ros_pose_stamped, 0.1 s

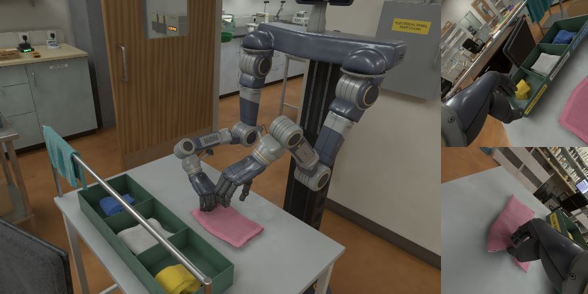R 398 -113 18, 0 9 -100, 2 100 9, 5, tips 16 38 125, 21 59 125, 3 57 125, -13 53 121, -27 55 109. L 517 115 244, 8 -4 -100, -90 42 -9, 43, tips 15 -18 124, 21 -76 125, 4 -76 125, -12 -76 122, -27 -78 109. Base. Camera 1069 623 794, -62 -63 -46, -73 68 4
right_pose: {position: {x: 0.3976, y: -0.1134, z: 0.0181}, orientation: {x: 0.010, y: 0.999, z: 0.045, w: 0.002}}
right_gripper: {position: 0.0051}
right_thumb: {thumb_x: 0.0162, thumb_y: 0.0378, thumb_z: 0.1247}
right_index: {index_x: 0.0214, index_y: 0.0592, index_z: 0.1249}
right_middle: {middle_x: 0.0034, middle_y: 0.0567, middle_z: 0.1250}
right_ring: {ring_x: -0.0127, ring_y: 0.0527, ring_z: 0.1212}
right_little: {little_x: -0.0275, little_y: 0.0546, little_z: 0.1093}
left_pose: {position: {x: 0.5171, y: 0.1152, z: 0.2439}, orientation: {x: -0.537, y: 0.842, z: -0.039, w: 0.025}}
left_gripper: {position: 0.0427}
left_thumb: {thumb_x: 0.0147, thumb_y: -0.0181, thumb_z: 0.1243}
left_index: {index_x: 0.0210, index_y: -0.0758, index_z: 0.1251}
left_middle: {middle_x: 0.0041, middle_y: -0.0758, middle_z: 0.1251}
left_ring: {ring_x: -0.0125, ring_y: -0.0763, ring_z: 0.1219}
left_little: {little_x: -0.0270, little_y: -0.0782, little_z: 0.1094}
base: {forward: 0.0000, left: 0.0000, turn_left: 0.000}

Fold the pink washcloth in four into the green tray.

right_pose: {position: {x: 0.3968, y: -0.1109, z: 0.0227}, orientation: {x: 0.009, y: 0.999, z: 0.043, w: -0.001}}
right_gripper: {position: 0.0000}
right_thumb: {thumb_x: 0.0177, thumb_y: 0.0604, thumb_z: 0.1158}
right_index: {index_x: 0.0208, index_y: 0.0488, index_z: 0.1213}
right_middle: {middle_x: 0.0039, middle_y: 0.0503, middle_z: 0.1228}
right_ring: {ring_x: -0.0127, ring_y: 0.0533, ring_z: 0.1212}
right_little: {little_x: -0.0275, little_y: 0.0550, little_z: 0.1093}
left_pose: {position: {x: 0.5174, y: 0.1155, z: 0.2436}, orientation: {x: -0.537, y: 0.842, z: -0.039, w: 0.025}}
left_gripper: {position: 0.0430}
left_thumb: {thumb_x: 0.0148, thumb_y: -0.0178, thumb_z: 0.1243}
left_index: {index_x: 0.0209, index_y: -0.0759, index_z: 0.1250}
left_little: {little_x: -0.0270, little_y: -0.0783, little_z: 0.1094}
base: {forward: -0.0001, left: 0.0001, turn_left: 0.000}
